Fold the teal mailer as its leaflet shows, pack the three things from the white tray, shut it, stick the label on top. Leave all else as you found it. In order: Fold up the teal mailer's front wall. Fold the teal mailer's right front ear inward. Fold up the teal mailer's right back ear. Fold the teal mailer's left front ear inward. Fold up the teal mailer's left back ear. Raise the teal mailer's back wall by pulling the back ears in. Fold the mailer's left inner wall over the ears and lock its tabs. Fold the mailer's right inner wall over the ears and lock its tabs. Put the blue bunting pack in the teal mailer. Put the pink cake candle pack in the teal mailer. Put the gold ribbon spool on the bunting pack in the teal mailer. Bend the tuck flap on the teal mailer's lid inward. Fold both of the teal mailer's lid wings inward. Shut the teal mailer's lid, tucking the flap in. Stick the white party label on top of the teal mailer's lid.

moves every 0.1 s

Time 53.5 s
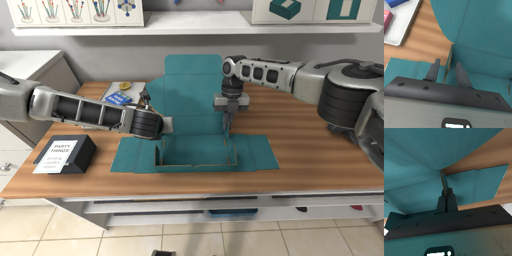C548 R532611350500596473600500502002e564539304 L471609352499575566600499503038e408537303 E504548

L500492493
R501501500502500500500e503494501 L501485487499501500500
R501502498508500500500e519488499 L501478478497500500500
R501502496514500500500 L500475472494500500492
R501503493517500500500 L500484474489500500500
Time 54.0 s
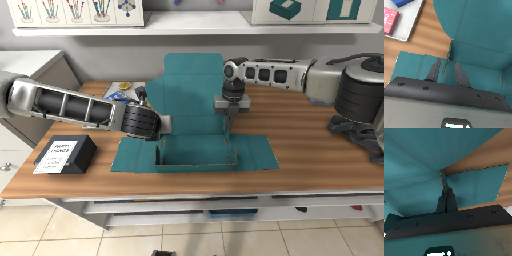C548 R532612349500599483600500502002e571535303 L471600343499578562600499502030e405532302 E504548

R500503493518500500500 L500495479485500500493
R500504493517500500500 L500501482483500500500
R500504493517500500500 L500502482482500500492
R500505493517499500500 L500501482482500500500e500490500
R499505494517499500500 L500501482482500500494
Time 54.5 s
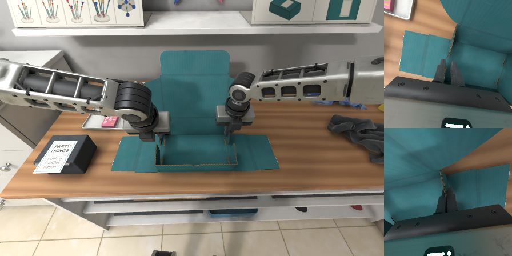C548 R532614346500599516600500502002e585529298 L471600332499593536600500502015e403528301 E504548

R500505494516500500500 L500500482482500500500
R500506495515500500500 L500501481482500500492
R500505498510500500500 L500501482482500500500
R499505499 L500504484484500499500
R500505500501500500500 L500511491490500499500
